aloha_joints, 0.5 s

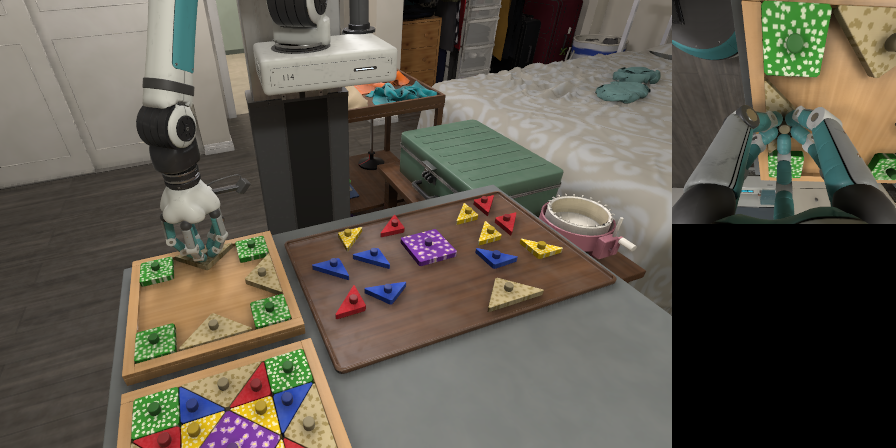R joints 36 44 110 0 26 10, 452 -287 46, 0 0 -100, 68 -73 0, 18, tips 0 -17 146, 16 -5 147, 10 14 147, -10 14 146, -15 -5 147. Torso joints 712. Base. Camera 1124 -172 537, -80 18 -58, 25 97 -4
[0.634, 0.770, 1.920, 0.006, 0.453, 0.180, 0.11, 0.000, -0.017, 0.146, 0.016, -0.005, 0.147, 0.010, 0.014, 0.147, -0.010, 0.014, 0.146, -0.015, -0.005, 0.147, 0.712, 0.000, 0.000, 0.000]

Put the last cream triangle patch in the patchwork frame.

[0.623, 0.703, 1.943, 0.006, 0.498, 0.191, 0.14, 0.000, -0.020, 0.146, 0.018, -0.006, 0.147, 0.011, 0.015, 0.146, -0.012, 0.016, 0.147, -0.019, -0.006, 0.147, 0.712, 0.000, 0.000, 0.000]
